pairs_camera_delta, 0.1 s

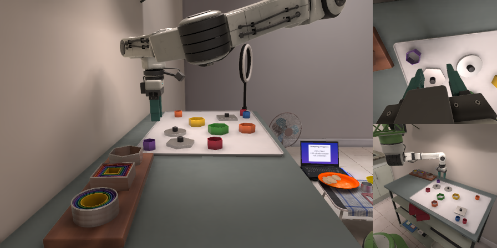R -101 -28 891, 3 97 24, 2 -24 97, 52. Base. Camera 289, -3 -97 -25

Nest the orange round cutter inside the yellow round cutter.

position x=+8 y=-13 z=+53 rotation rx=+0.1 ry=+0.0 rz=+0.1 | base forward=+0 left=+0 turn_left=+0.0
